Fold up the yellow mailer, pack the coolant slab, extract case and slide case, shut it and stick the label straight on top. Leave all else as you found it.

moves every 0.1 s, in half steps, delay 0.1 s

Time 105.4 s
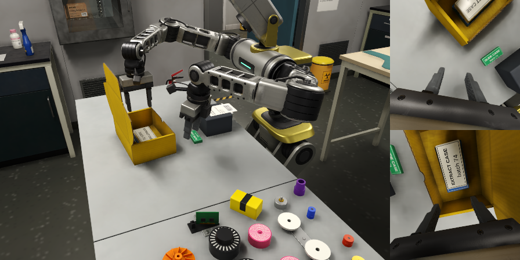C531 R445631512500600500411500455068e471574582 L496630463483598514555498584046e558577407

R463498591494502498500 L508508558498534499500
R459488583487506495500 L507514556500534500500
R452474572474512490500 L506524553500534500500
R447462564462516486500 L506534549499532502500
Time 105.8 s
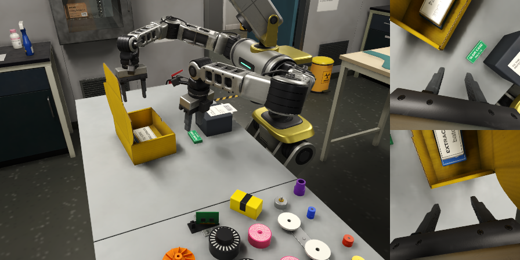C531 R436629532503600492409499458068e473577600 L498633475488598516575498566046e549577411

R443454558457518484500 L506538549501532503500
R441450555455518484500 L506538547501534503500
R441448555454518481500 L506540547501534503500
R445452552456516480500 L506538543499532502500
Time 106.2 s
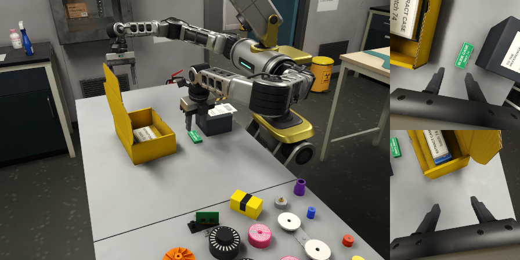C531 R423618545511590458404498471068e475582609 L499641486491598519589500545046e541580415

R465470532474510489500 L504522525500520500500e477504515
R489490507492504497500 L501506509
R501498496
hold
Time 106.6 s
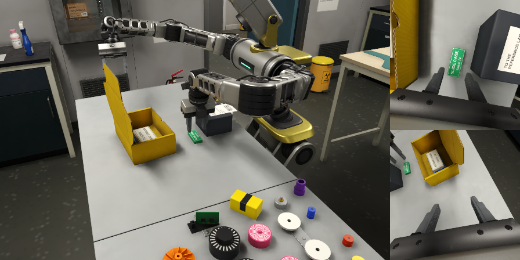C531 R417613551514581443403501477068e475583609 L500645491493598520594500534046e538581417

R499502502 L498504499
L501522498
L503542497
L503550497
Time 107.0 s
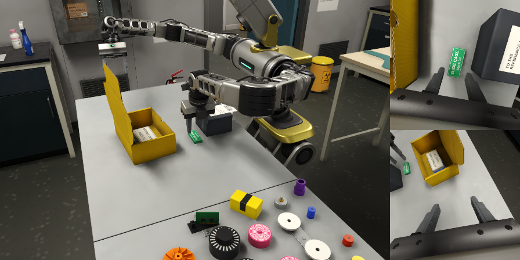C531 R417613551514581443403501477068e475583609 L500649491493598520594500534046e537583417

L501548498
L500528500
L500508500
hold
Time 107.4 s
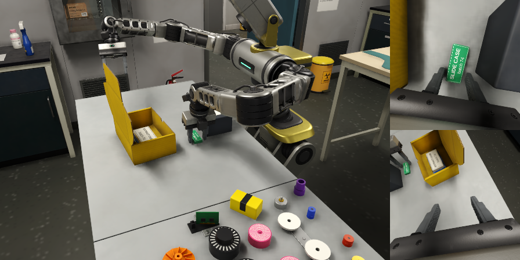C531 R417613551514581443403501477068e475583609 L500657491493598521594500534046e536587417

L500500500500500500483
hold
hold
hold
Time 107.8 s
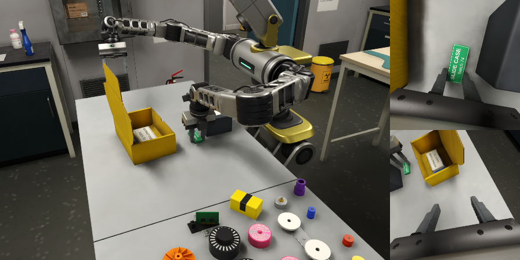C531 R417613551514581443403501477068e475583609 L500657491493598520594500534032e536587417

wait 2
L492460499500498500500
L484422498
L472410496500496500500e507454505
L459416496500494500500e498458512
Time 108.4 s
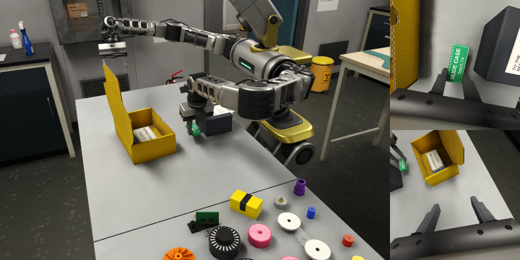C531 R417613551514581443403501477068e475583609 L497643490492598520593500536032e538580417

L446430495500494500500e489468517
L436448494500494500500
L422470491500494500500
L412488489500494500500
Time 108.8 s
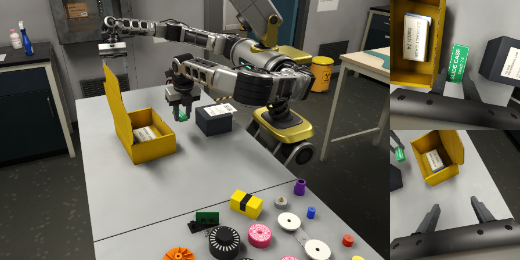C531 R417613551514581443403501477068e475583609 L483631489492598520592499540032e533576422

L406498489499494502500
L404502488499494502500
L404502488499494502500
L410502489499494502500
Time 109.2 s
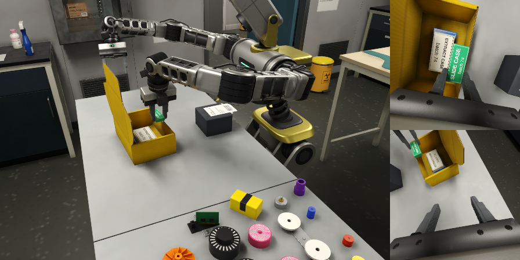C531 R417613551514581443403501477068e475583609 L462631486491598520590499544032e524578432

L447502493
L484502498
hold
hold
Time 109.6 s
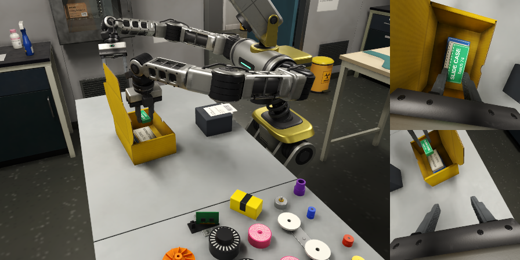C531 R417613551514581443403501477068e475583609 L455631486490598519589500546032e520579436

L497526501
L497552503
L497564503
L497560501
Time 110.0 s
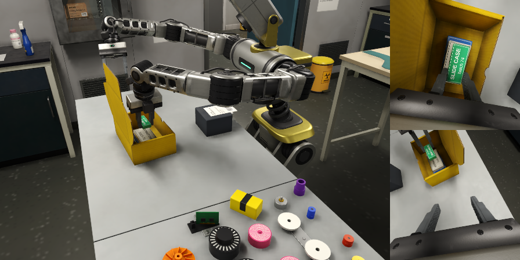C531 R417613551514581443403501477068e475583609 L454641486490598519589500546032e519584435

L499552502e498518499
L500540500500500500514
L500520500
hold
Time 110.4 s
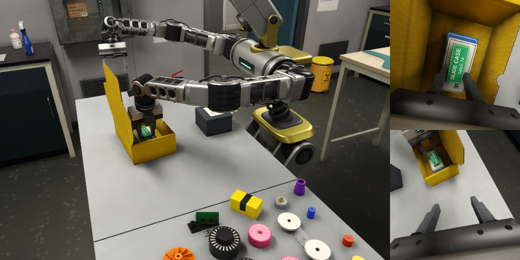C531 R417613551514581443403501477068e475583609 L454649486490598519589500546046e519587436

hold
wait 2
R500498489 L503460499
R499496480e496492488 L504416495500500500494
R500494477e497488486 L511410483
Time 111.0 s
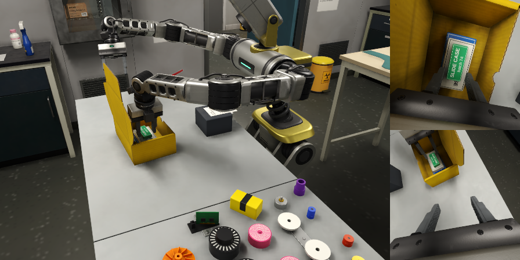C531 R417613549514581443403501477068e475583608 L454640486490598519589500546040e520583435

R500494477 L524434464502500501500
R498496476 L536464441
R498496476 L548488422502500501500
R498496476 L556500412504500501500
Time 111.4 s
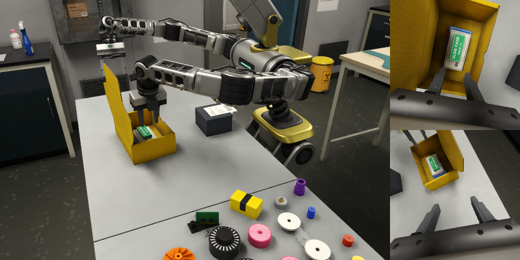C531 R417612543514581443403501477068e474581604 L462631474489597520589500546040e529579425

R500496477 L556502410
R500496477 L556504410502500501500
R499496478 L556504410502500501500e580508450
R499496478 L556504410503500499500e582506457
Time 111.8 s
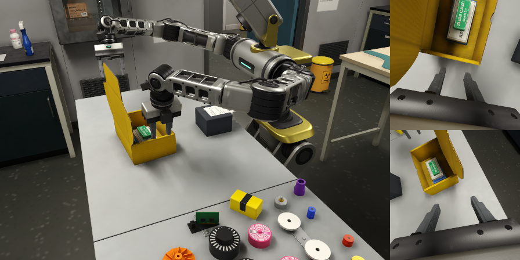C531 R417611539514581443403501477068e473581602 L473631456488597522589501546040e542582414

R500494477 L553500413504500499500
R500496477 L538494425506500502500
R498496476 L515484442509500503500
R497496478 L475466470514500507500
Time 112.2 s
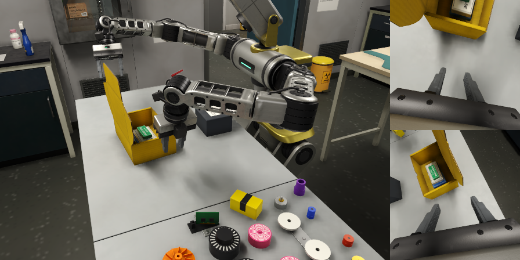C531 R417610533514581443403501477068e472580597 L482629436486595528589500546040e560584405

R499496478 L440450495520500509500
R499496478 L419440511522500510500
R497496478 L412436515523500513500
R498496476 L409434516525500513500
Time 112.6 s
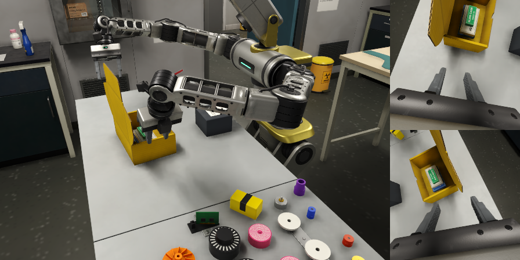C531 R416609528514581443403501477068e471579592 L466617437479588543589499545040e549583410

R499496478 L415440516523498513500
R500498487 L449464511514498507500
L484488503
hold
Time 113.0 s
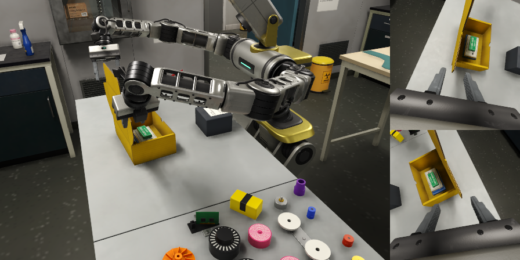C531 R416608525514581443403501477068e471579590 L455608440474581553589499546040e539582416

hold
hold
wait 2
R497500501
hold
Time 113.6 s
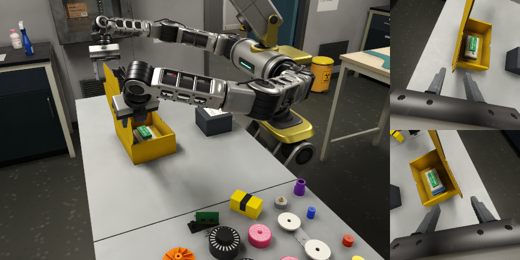C531 R416608525514581443403501477068e471579590 L455608440474581553589499546040e539582416

hold
hold
R504514489 L495514507
R506528477501500498489 L490530516501500498485
R507534475 L489536519
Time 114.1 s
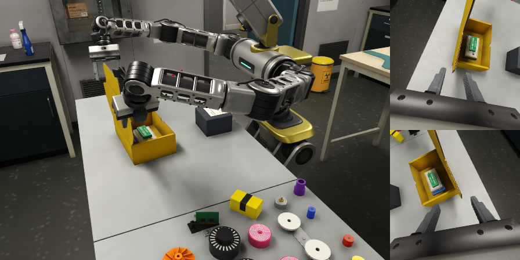C531 R417610524514581443403501477063e470581589 L454610441474581553589499546039e538583416

R507534475 L489534519
R506534477 L491532520
R506532477 L491530520
R503520486 L493518512
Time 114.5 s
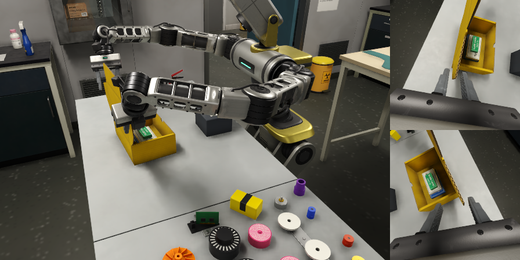C531 R418618518515581443403502477057e470584588 L452618445475581553589498546025e537586417

R501506496 L499506504
hold
R499498502500500500460 L500500500500500500474
R500498500500500500460
